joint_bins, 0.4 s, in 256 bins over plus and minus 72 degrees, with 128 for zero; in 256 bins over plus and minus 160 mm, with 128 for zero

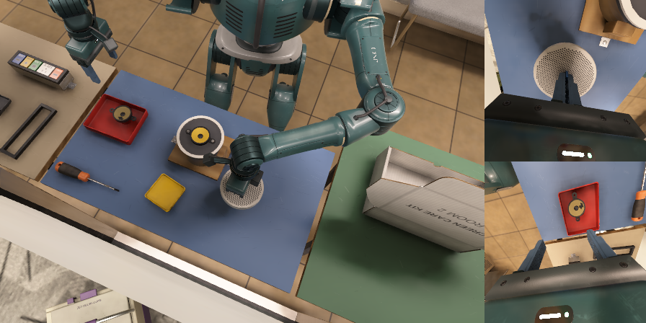R joints 87 104 -75 134 -80 99 -47, 256 -400 211, -1 0 -100, 98 -21 -1, 80. L joints 88 15 -94 81 -92 85 -38, 491 24 113, 0 0 -100, -97 26 0, 3. Torso joints 387. Base. Camera 754 24 903, -39 -1 -92, -16 99 5

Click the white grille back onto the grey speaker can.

128 128 128 128 128 128 128 186 136 120 134 135 134 136 143 0 128 128 128 128
